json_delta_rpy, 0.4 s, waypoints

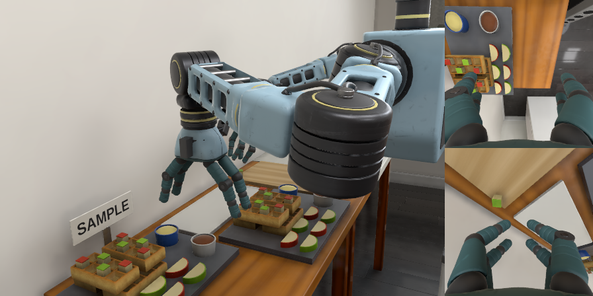R 562 -135 949, 23 30 -93, -79 62 1, 24, tips 19 -20 131, 19 20 131, -19 20 131, -19 -20 131. L 288 384 1050, 0 0 -100, -100 -9 0, 112, tips 19 73 127, 19 -72 127, -19 -72 127, -19 73 128. Base. Camera -127 889 1331, 57 -78 -28, -81 -58 -4

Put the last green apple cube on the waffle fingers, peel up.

{"right": {"position": {"x": 35.0, "y": -33.0, "z": -29.8}, "rotation": {"roll": -0.2, "pitch": -0.5, "yaw": -8.7}, "grip": 0.21, "index": {"index_x": 0.0, "index_y": 0.0, "index_z": -0.1}, "middle": {"middle_x": 0.0, "middle_y": 0.2, "middle_z": 0.0}, "ring": {"ring_x": 0.0, "ring_y": -0.1, "ring_z": -0.1}}, "left": {"position": {"x": 0.0, "y": 0.3, "z": -0.1}, "thumb": {"thumb_x": 0.0, "thumb_y": -0.6, "thumb_z": 0.7}, "index": {"index_x": 0.0, "index_y": 0.7, "index_z": 0.5}, "middle": {"middle_x": 0.0, "middle_y": 0.6, "middle_z": 0.5}, "ring": {"ring_x": 0.0, "ring_y": 0.7, "ring_z": -0.6}}, "base": {"forward": -0.2, "left": -0.2, "turn_left": 0.0}}
